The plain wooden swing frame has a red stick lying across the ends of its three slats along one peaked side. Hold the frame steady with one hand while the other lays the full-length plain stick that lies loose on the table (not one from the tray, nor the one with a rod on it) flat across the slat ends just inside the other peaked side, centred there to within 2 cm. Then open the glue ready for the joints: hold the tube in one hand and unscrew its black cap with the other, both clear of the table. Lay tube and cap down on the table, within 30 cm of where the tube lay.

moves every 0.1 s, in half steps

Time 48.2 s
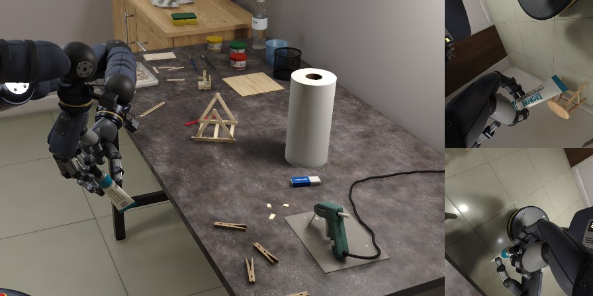C529 R439655511533585540436552444021t515528624i523565625m506564625r490540566l479539560e374586466 L444670519541538417587456523027t516476625i524434625m506434625r490457556l478459551e432647640

Rt500503500i500496500m500495500 Lt499492498
Ri500496500m500495500
Rt500503500i500496500m500495500
Rt500503500i500496500m501495500
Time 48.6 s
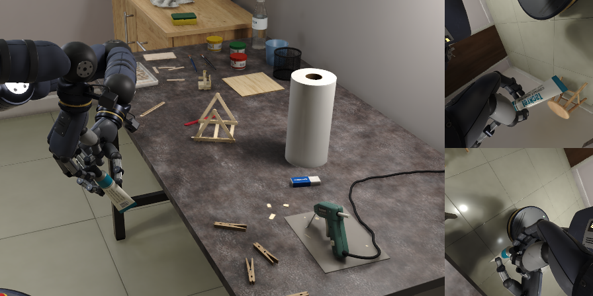C529 R439655511533585540436552444013t515531624i524560625m506557625r490540566l479539560e374586466 L444670519541538417587456523027t515476624i524434625m506434625r490457556l478459551e432647640

Rt500503500i500495500m500495500
Rt500501501i500501500m500495500
Rt500504499i500498499m500498499
Rt501510497i499496498m500497497r500500498l500501498
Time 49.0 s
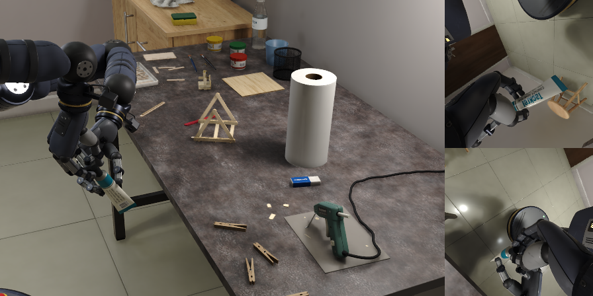C529 R439655511533585540436552444009t515532625i524559626m506554626r490540566l479539560e374586466 L444670519541538417587457523027t516476625i524434625m506435625r490457556l478459551e432647640

Rt501513496i499494498m500496497r500500497l501500497
Rt500508497i499495498m500496497
R500500500497492494500t500509497i499494498m499495498r500500497l501501497
R499500499491478489500r500500497l501500497e496498493
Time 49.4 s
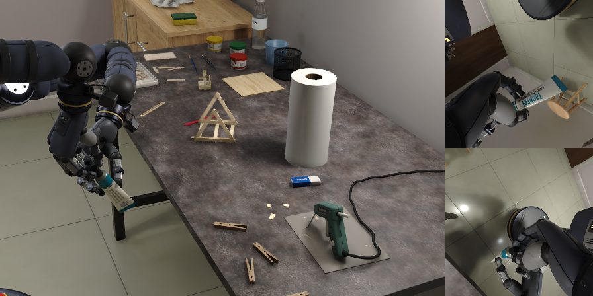C529 R439655511534585540438552442007t515534624i524558625m506554625r490540563l479539557e374586466 L444670519541538417587457523027t515476625i524434625m506435625r490457556l478459551e432647640

R497498500485464483500e498506479
R497500500480452478500t501510497i499493498r500501497l500500498e502514466
R499500499474436470500l500500498e506526453
R500500500469422463500t500510497r500501497e508540439
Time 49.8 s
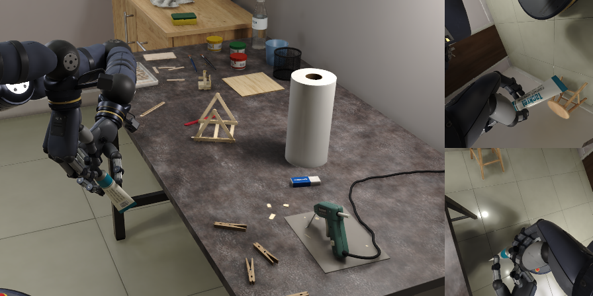C529 R439655511533586540473549417006t517535624i524559625m505552624r490541559l479540554e374589459 L444670519541538417587457523027t515476624i524434625m506434625r490457556l478459551e432646640

R500498500468416459500t498511497i498492498l500501498e498534441
R500498500466414457500r500501498
R500498500465412459500i498491497
R500498500465412459500t500513496i498491497l500501499
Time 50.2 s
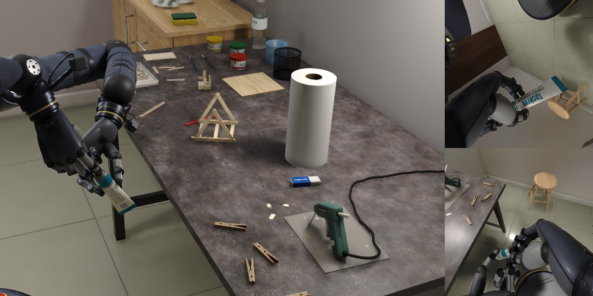C529 R439655512533585540543524413005t515535624i524558626m505552624r490542557l478540552e371593447 L444670520541538417587457523027t515476624i524434625m506435625r490457556l478459551e432647640

R499500499465414459500r499501499e466504446
R500500497466414460500i498491497m500495498l500501499
R499500499468414459500e463524435
R499500499466414457500
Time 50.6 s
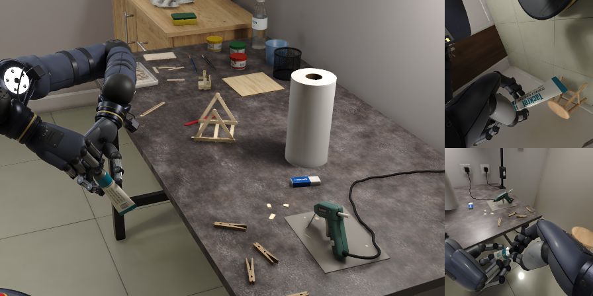C529 R439655511534585540589484458005t515535624i524558626m505552625r489543556l478542551e364596434 L444670519541538417587457523027t515476624i524434625m506435625r490457556l478459551e432646640

R499500499465414459500
R501500499466412460500e464530450
R503500497466412460500t502513496i498490497m500497499
R501500499468414459500
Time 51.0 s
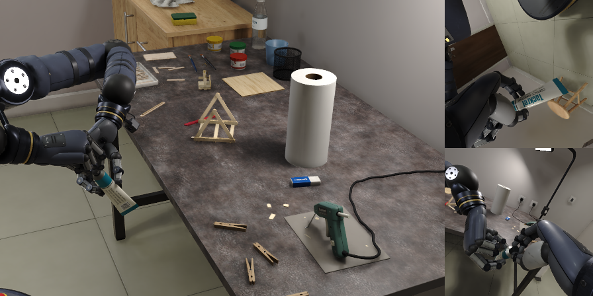C529 R439655511533586539588457519005t515535624i524558626m505551625r489543556l478542551e356601424 L444670519541538417587456523027t515476624i524434625m506434625r490457556l478459551e432646640

R501498499468414459500
R501500499466412460500e510494512
R500500500466412460500
R500502500466412460500
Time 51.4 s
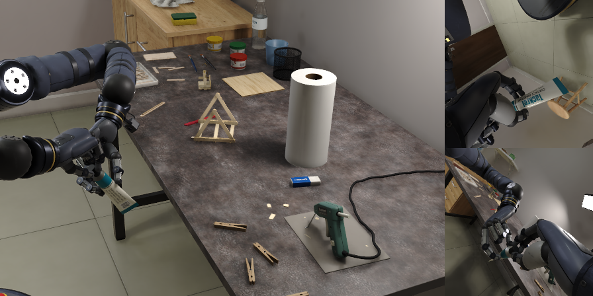C529 R439655511534585539531450581005t515535624i524558626m506552625r489543556l478542551e358601425 L444670519541538417587456523027t514476624i524434625m506434625r490457556l478459551e432647640

R499500501466412460500
R499500501465412461500
R499500501463412460500e554498553
R500500503466412460500
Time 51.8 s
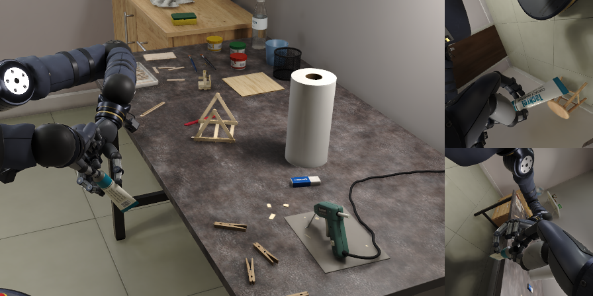C529 R439655511535585540468471590005t515535624i524558626m506552625r489543556l478542551e369603434 L444670519541538417587456523027t514476624i524434625m506434626r490457556l478459551e432647640

R500498503466412460500
R499498501465414461500
R497498503463414460500
R497498506465412459500e534508548
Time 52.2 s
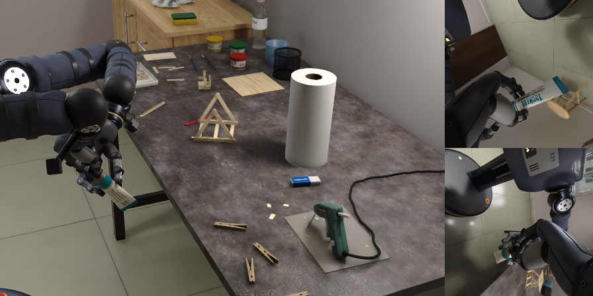C529 R439655510534585540415509552005t515535624i524558626m506552625r489543556l478542551e378602447 L444670519541538417587456523027t514476624i524434625m506434626r490457556l478459551e432647640

R499498504465412459500e533532529
R500500500465414459500i498489496e525520526
R501498501465414459500
R497496506465414459500
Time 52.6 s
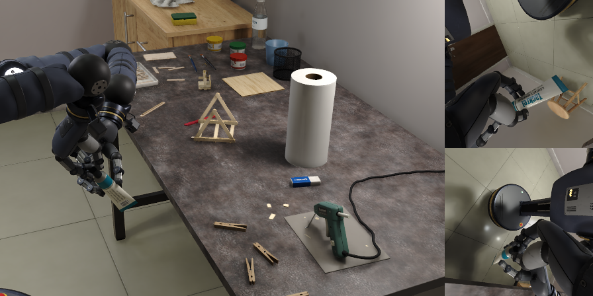C529 R439655511534585540411543484005t515535624i524558626m506552625r489543556l478542551e382604453 L444670519541538417587456523027t515476624i524434625m506434626r490457556l478459551e432647640

R496498504465414459500
R499500501465412459500
R500500500465412459500
R497498500463414460500e485492478
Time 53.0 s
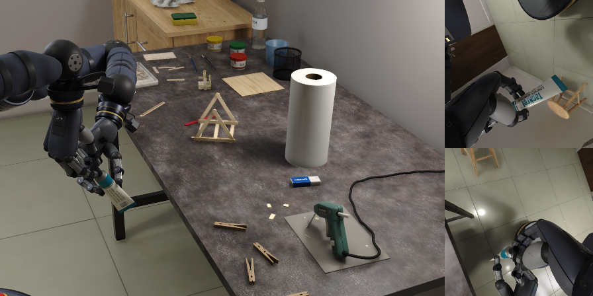C529 R439655511534585540467551420005t515535624i524558626m506552625r489543556l478542551e379598454 L444670519541538417587457523027t515476624i524434625m506434625r490457556l478459551e432647640

R497498500465414459500 L500500500499500499500
R500500500466414460500
R499500499466414460500
R497498500465414459500
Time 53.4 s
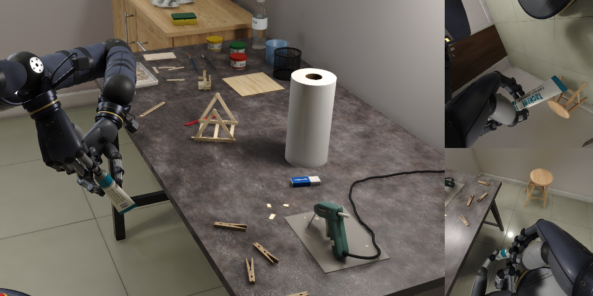C529 R439655511533585540529531409005t515535624i524558626m506552625r489543556l478542551e374597446 L444670519541538417587456523027t515476624i524434625m506435625r490457556l478459551e432646640

R499498499465414459500
R500500500466414460500
R499500499466412460500
R500500497468412459500e455530433
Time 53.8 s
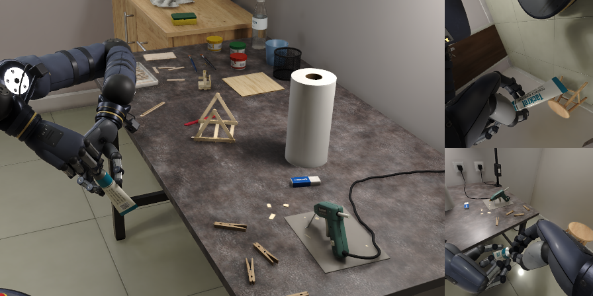C529 R439654511533586539588487454005t515535624i524558626m506552625r489543556l478542551e366600433 L444670519541538417587456523027t515476624i524434625m506434625r490457556l478459551e432646640

R500500497468414459500
R500500497466414460500
R501500499466412460500t503513495i498488495m501498499
R503500497468412459500 L500498500
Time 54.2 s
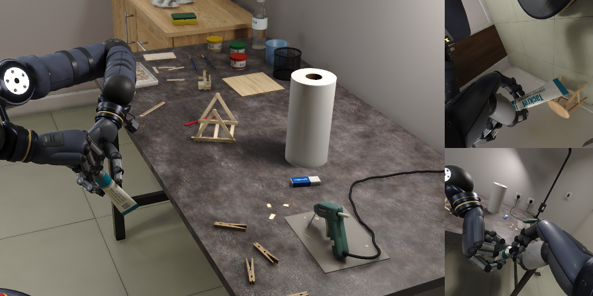C529 R438655511533586539587456523005t515535624i524558626m506552625r489543556l478542551e357605422 L444670519541538417587456523027t514476624i524434625m506434625r490457556l478459551e432646640

R503500497468414459500
R501498499468414459500 Lt502492498
R501498501465412459500e520448555
R501500501466412460500e534458560
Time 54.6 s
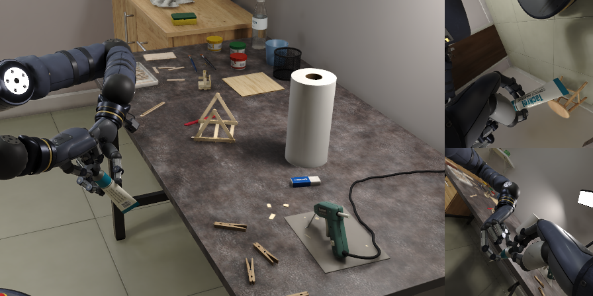C529 R439655511535585539536449578005t515535624i525557625m507552625r489543556l478542551e357596429 L444670519541538417587456523027t514476624i524434625m507434626r490457556l478459551e432646640

R500498500469420466500
R499500499474432470500
R496498499482454481500
R494492497493480493500
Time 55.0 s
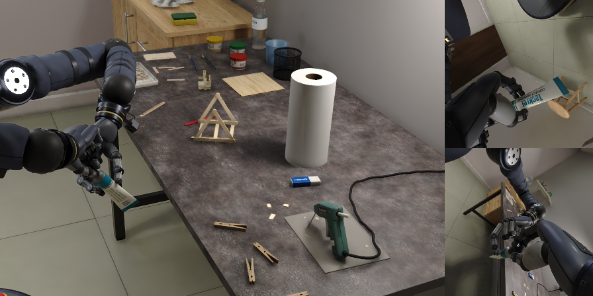C529 R439655510535585540485463592005t515535624i525557625m507552625r489543556l478542551e364593437 L444670519541538417587456523027t514476624i524434625m507433626r490457556l478459551e432646640

R496490499499496499500t503512497i497490496m500499500
Rt503509498i497492497
Rr500501500
R500500500t502510497
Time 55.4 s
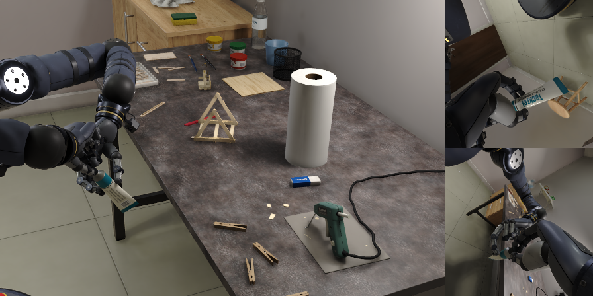C529 R438653510534585540480465592006t516534624i523558626m507552625r489543556l478542551e364593437 L444670519541538417587456523027t515476624i524434625m507434626r490457556l478459551e432646640

Rm499500500
R497496497
R494490495
R493480490
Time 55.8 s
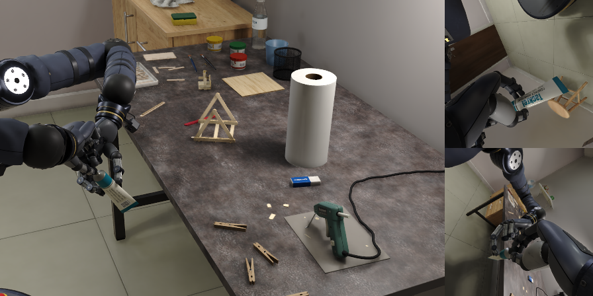C529 R438653510534585540481465592006t516534624i523558626m506552625r490543556l478542551e363592437 L444670519541538417587456523027t515476624i524434625m507434626r490457556l478459551e432646640

R488468486 L500500500
R487466485 L510498504500492506500
R487470488e479480502 L522494509500482514500
R491480492t501511497i499491497e485480510 L539488517499470524500
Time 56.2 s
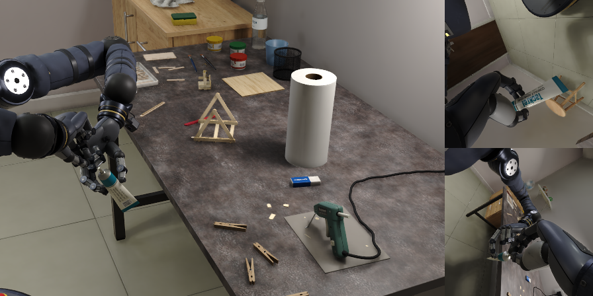C529 R435646507534585540481465592006t516534624i523558626m506552625r490543556l478542551e358588437 L447669520545540420587461529027t515476624i524434625m506434626r490457556l478459551e431644641

R497490494e492484512 L556484522498456531500
Ri499490497e497490509 L564482525497448535500
Rt502511496m500498499 L569482526497446538500
R504500501504500498500i498490496 L572482526497446538500
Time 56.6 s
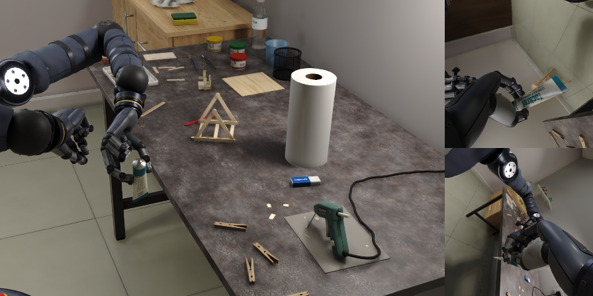C529 R435644506534585540481465592005t515535624i524558626m506553626r490543556l478542551e357586438 L459666526557551435581480556027t515476624i524434625m506434626r490457556l478459551e427634643

R510502504513502495500t503512496i497490496 L572482526497446538500
R520508508524504492500i497489496 L572484526498446540500
R530512512535506489500 L571486523498446540500
R541514514543508486500 L571494523497446538500
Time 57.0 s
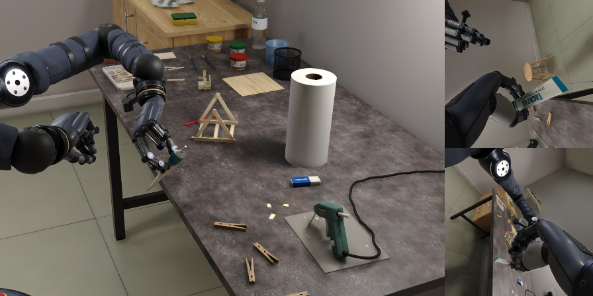C529 R439645508540575552481451585005t515535624i524558626m506552625r490543556l478542551e361596431 L476663533560570462550504587027t515476624i524434625m506434626r490457556l478459551e429639642

R544516517546510483500t503513496m500497499 L569504523497444538500
R543518518549510483500 L563514521498444540500
R543518518549510483500 L559522519498444540500
R544518520549510483500 L559528519498444540500
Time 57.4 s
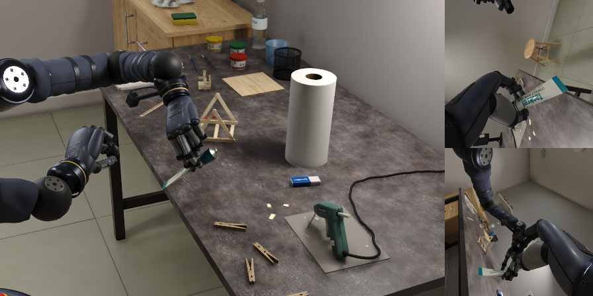C529 R450648513552547571478426564005t515535624i524558626m506552625r490543556l478542551e368622423 L491667539548586484507515599027t515476624i524434625m506434625r490457556l478459551e435653635

R545518523549508483500 L557530521498446540500
R545518523549508483500 L559530522497446538500
R545518523549510483500 L560528521497446538500
R545518523550510484500 L559530519498446537500
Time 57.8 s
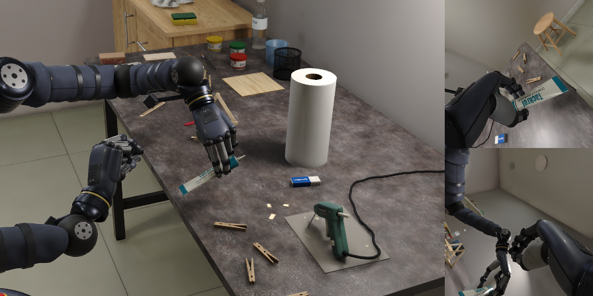C529 R460650518561512579471411536005t515535624i524558626m506552625r490543556l478542551e376651429 L503674544523597497463512592027t515476624i524434625m506434625r490457556l478459551e441660627

R545518523550510484500i497488495m500498499 L556532519500450535500
R543518524548510484500 L544536517498460528500
R542516526543508486500 L529542513499472518500
R532514522535508489500 L514544508500484508500
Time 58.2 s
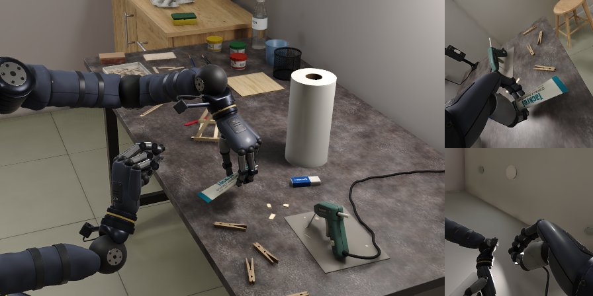C529 R470653523565477572462407505005t515535624i523558626m506552625r490543556l478542551e383672448 L512682548501600500435501576027t515476624i524434625m506434625r490457556l478459551e445663620

R522508515525506491500 L506544503
R513504507514504494500 L500536500500500500500
L499524499
L499516499
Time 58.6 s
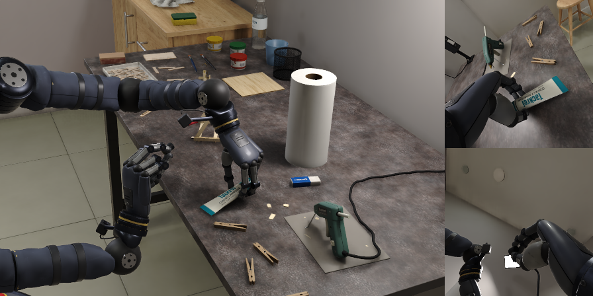C529 R473654525566465567458409494005t515535624i523558626m506552625r490543556l478542551e386676459 L513690548500600500433500574027t515476624i524434625m506434625r490457556l478459551e444666621

L500508500
L500504500
hold
hold
Lt500494499i500503499
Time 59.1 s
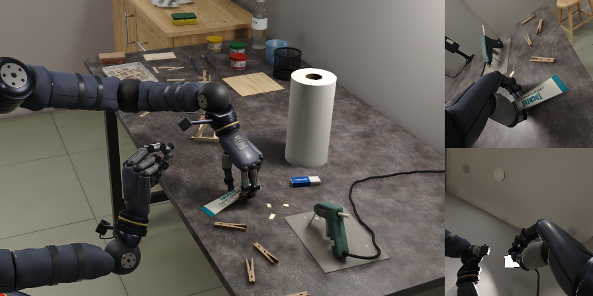C529 R473654525566466567458409495005t515535624i523558626m506552625r490543556l478542551e386676459 L513692548500600499433501574027t515476624i524434625m506434626r490457556l478459551e444666621

Lt500498500i500501500m500501500
Lt500501500i500499500m500499500
Lt500502500i500497500m500497500
Lt500503500i500496500m500496500
Lt500504500i500494500m500495500
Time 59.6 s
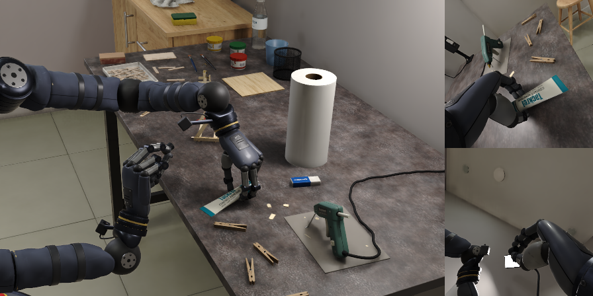C529 R473654525566466567458409495005t515535624i523558626m506552625r490543556l478542551e386676459 L513692548500600500433501574032t515478624i524431625m506431626r490457556l478459551e444666621

Lt500505500i500493500m500492500r500501502l501502503
Lt500503500r500502506l500502505
Lr500502505l500501504
Lr500502504l500501502
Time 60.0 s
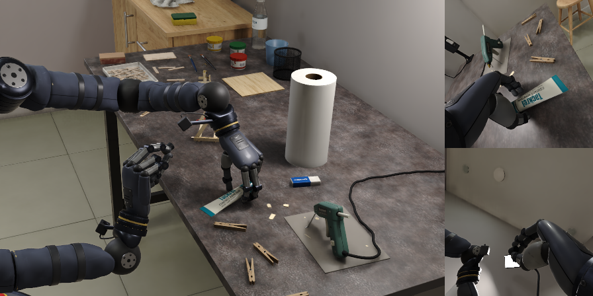C529 R473654525566466567458409495005t515535624i523558626m506552625r490543556l478542551e386676459 L513692548500600500433501574043t515482624i524425625m507424626r490459559l478460554e444666621

L500498500r500502503l500500502
L499488501r500501503
L499476501l501500502
L499460499r500500502l501500502
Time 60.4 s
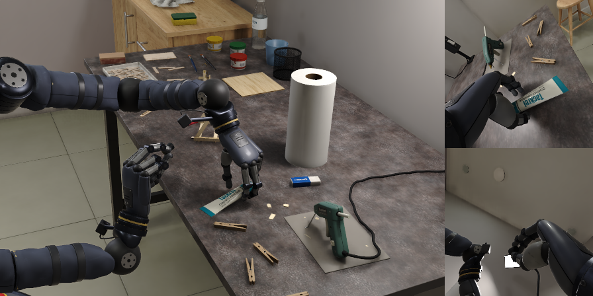C529 R473654525566466567458409495005t515535624i523558626m506552625r490543556l478542551e386676459 L513690548500600500433500575044t515483624i524424625m507424626r490461563l478461557e444665621

L500452497r500500502
L500460500l500500502
L500474500r500499501
L500486500
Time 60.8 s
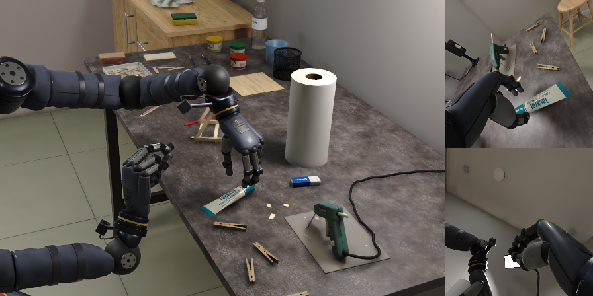C529 R473654525566466567458409495005t515535624i523558626m506552625r490543556l478542551e386676459 L513681548500600500433501574044t515483624i524424625m507424626r490460566l479461559e446663619

hold
hold
Rt501513496m500499499
Lt500501500i499497500m500501499
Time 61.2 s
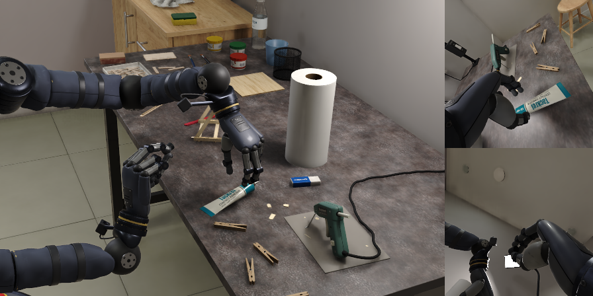C529 R473654525566466567458409495005t515535624i523558626m506552625r490543556l478542551e386676459 L513680548500600500433500575044t515483624i524424625m507424626r490460566l479461560e446663619

Lt500508502i498490502m499513493
Lt500518501i495479501m498526477
Lt500525499i493475498m499530459
Lt500522497i494481496m501520461
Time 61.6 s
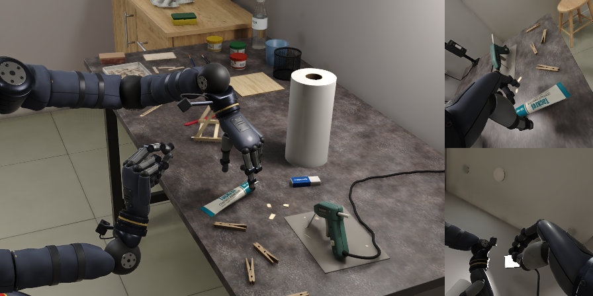C529 R473654525566466567458409495005t514535624i523558626m506552625r490543556l478542551e386676459 L513680548500600500433501575061t515503625i518401626m505453594r490460566l479461560e446663619

Li495490497m501507473
Li498496499
Lm500500495
hold
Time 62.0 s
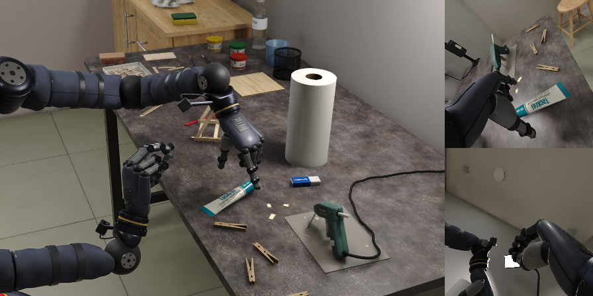C529 R473654525566466567458409495005t514535624i523558626m506552625r490543556l478542551e386676459 L513680548500600500433500575072t515512623i515394624m506456575r490460566l479461560e446663619

Rt504513496 Lt500498501i500501501
L496490499497500503500t500486502i500509502
L493476499490502507500t500483502i500511502
L484454499479504516500i500516501
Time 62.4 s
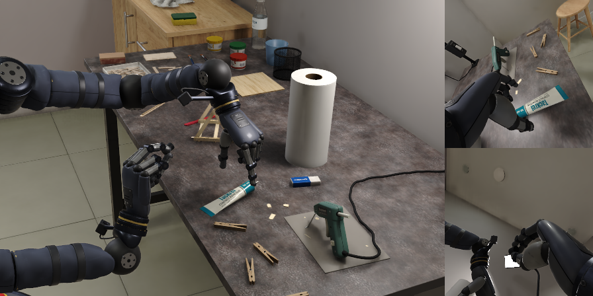C529 R473654525566466567458409495005t515535624i523558626m506552625r490543556l478542551e386676459 L511677548496600494434502575053t515498625i515404626m506456575r490460566l479461560e446663619

L476430499470506526500t500491499i500512500
L470420497461506532500t500491499i500511499
L466422493456508535500t500489500i500511500
L461436488453508538500t500488500i500512500
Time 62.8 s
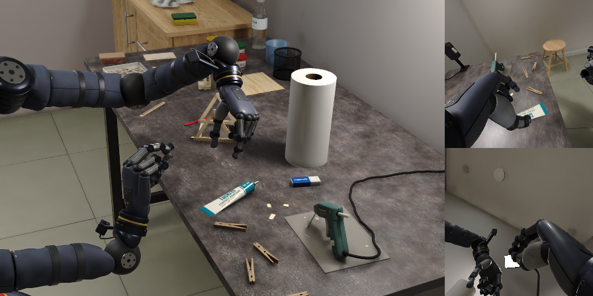C529 R473654525566466567458409495005t515535624i523558626m506552625r490543556l478542551e386676459 L503660546471590466437509577034t515487624i515419625m506456575r490460566l479461560e447661618

L460452484452508540500t500489500i500513500
L458464483450510541500t500491500i500512500
L457470482449510540500t500492500i500505500e483540503
L457476479450508538500t500498500i499504500
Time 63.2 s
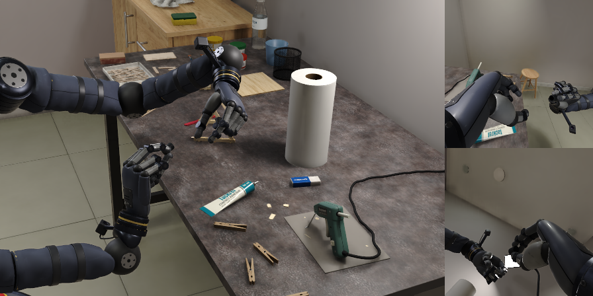C529 R473654525566466567458409495005t515535624i523558626m506552625r490543556l478542551e386676459 L493651541445559441438519576018t515476625i516430625m506457575r490460566l479461560e445668618

L455482477456508535500t500497500
L458490474468506528500t500498499i500505499m500500499
L461500472481504518500t501492498i501509498m501500497r500500497l500500497
L465508470490502507500t500498500i500502500m500500499r499500500l501500500
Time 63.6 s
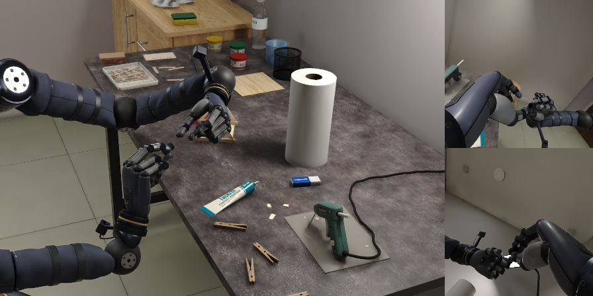C529 R473654525566466567458409495005t515535624i523558626m506552625r490543556l478542551e386676459 L484649535435535433437524574010t515471623i516437624m506457573r490460565l478461558e440678617

L469512471t500495499i500504499m500500499r500500499l500500499
L475512474t499503501i499496501m500500502r500500502l500500502
L481510479l500500501
L485508486
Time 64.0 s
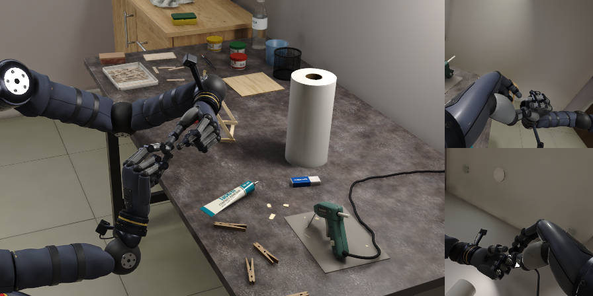C529 R473654525566466567458409495005t515535624i523558626m506552625r490543556l478542551e386676459 L479651530434534433437524574012t515472624i515434625m506457574r490460566l478461559e438681617

L488506489
L491504492
L494504495
L498502496
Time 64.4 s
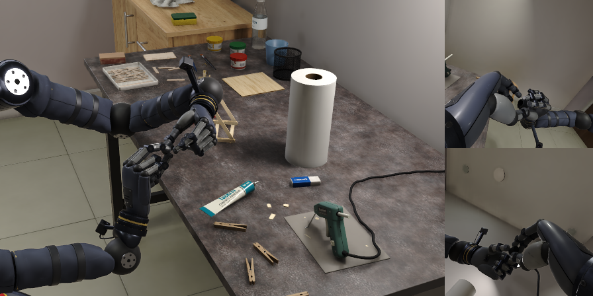C529 R473654525566466567458409495005t515535624i523558626m506552625r490543556l478542551e386676459 L477652528434534433437524574013t515473624i515433625m506457574r490460566l479461560e437682617

hold
hold
Lt500499500
Lt500495500i500505500
hold
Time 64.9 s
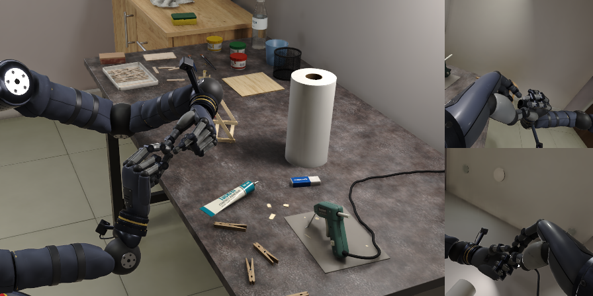C529 R473654525566466567458409495005t515535624i523558626m506552625r490543556l478542551e386676459 L477652528434534433437524574011t515471624i515435625m506457574r490460566l479461560e437683617

Lt500495500
Lt500501500i500505500
Lt500498500i500501500
L499500499t501494498i501505498m500500499r500500499l500500499
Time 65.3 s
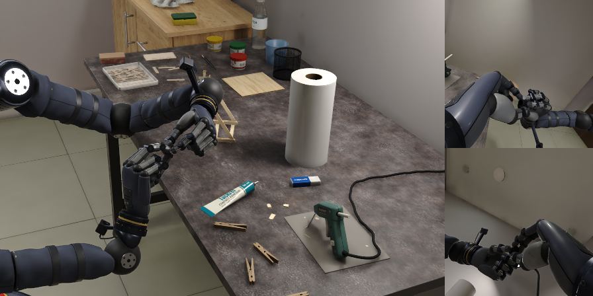C529 R473654525566466567458409495005t515535624i523558626m506552625r490543556l478542551e386676459 L477652528434534433437524574009t515471625i515438626m506457574r490460566l479461560e437683617

Lt501490497i501508497m500500497r500500497l501500497
hold
R499500501 Lt501491498m500500497r500500497
Lt501493498i501504499m500500497r500500497l501500497
